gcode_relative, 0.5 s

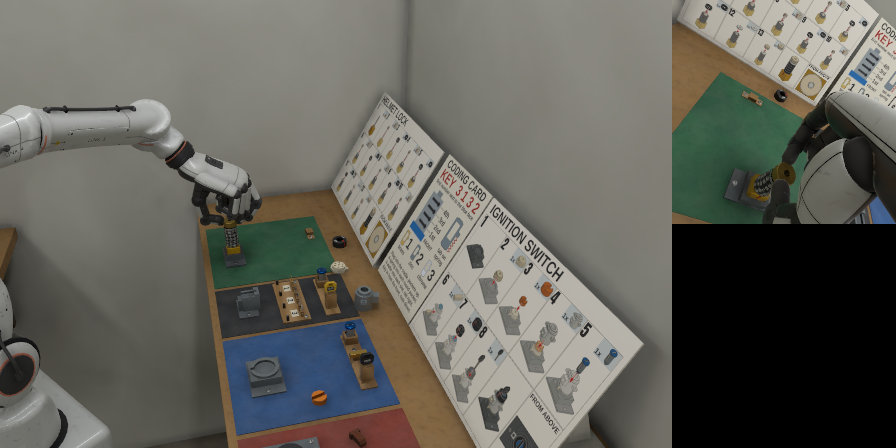R 609 10 87, 3 -1 -100, 71 -70 3, 11, tips 24 43 154, 25 87 156, 9 64 89, -14 61 79, -31 59 72. Base. Camera -207 -997 800, 66 57 -49, 64 -76 -1

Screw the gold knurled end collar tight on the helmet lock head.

G91 G1 X-0.4 Y0.5 Z0.2 A-0.2 B-0.1 C-47.6 S0.0
